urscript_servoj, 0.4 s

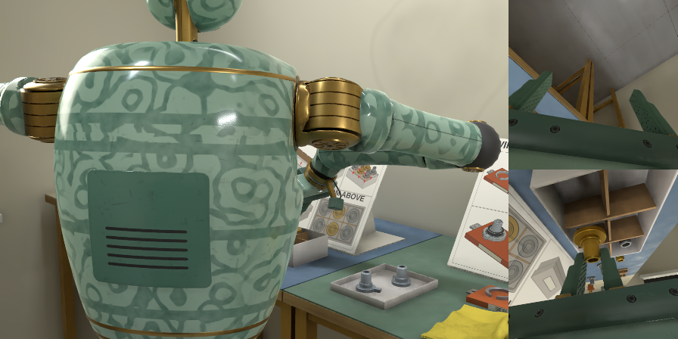R joints 75 59 -85 128 73 -58 36, 449 -136 84, 37 49 -79, -80 59 -1, 21. L joints 103 68 -106 109 117 -94 70, 452 353 96, 0 -1 -100, -1 100 -1, 110. Torso joints 298. Base. Camera -986 -300 471, 97 17 -19, 17 -99 0
servoj([1.3049, 1.0316, -1.4865, 2.2354, 1.2742, -1.0101, 0.6337]) # right
rq_move(206) # right
servoj([1.8061, 1.1802, -1.8422, 1.9023, 2.0347, -1.6362, 1.2183]) # left
rq_move(0) # left
set_torso([0.298])
set_base([0.000, 0.000, 0.0000])

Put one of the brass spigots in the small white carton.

servoj([1.2772, 1.0274, -1.4920, 2.2224, 1.2384, -0.9880, 0.6253]) # right
rq_move(228) # right
